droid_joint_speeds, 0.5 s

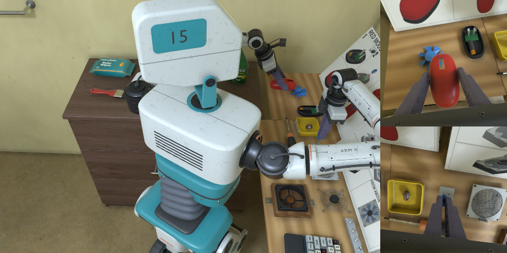R joints 120 62 -113 112 -76 89 -75, 412 -304 73, 0 -1 -100, -85 -52 0, 7. L joints 94 15 -91 73 94 -57 -1, 608 -67 83, 31 -49 -82, -85 -52 -1, 59. Torso joints 317. Base. Camera -521 -368 969, 56 40 -72, 56 -83 -2

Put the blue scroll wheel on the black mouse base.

[-0.10, -0.54, -0.01, -0.49, -0.09, -0.08, 0.02, 1.00, 0.00, 0.00, 0.00, 0.00, 0.00, 0.00, 0.00, 0.62, 0.001, 0.000, 0.000, 0.000]
